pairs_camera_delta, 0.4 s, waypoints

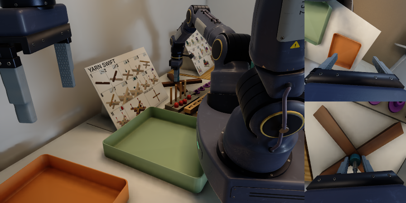R 149 -142 1465, 2 91 42, -31 40 -86, 40. L -150 -11 354, 4 91 42, -12 42 -90, 110. Base. Camera 540, -3 -91 -42

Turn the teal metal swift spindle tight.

R: position x=+0 y=-1 z=+0 rotation rx=-1.3 ry=-45.9 rz=-21.1 | L: position x=+0 y=+0 z=+0 | base forward=+0 left=+0 turn_left=+0.0
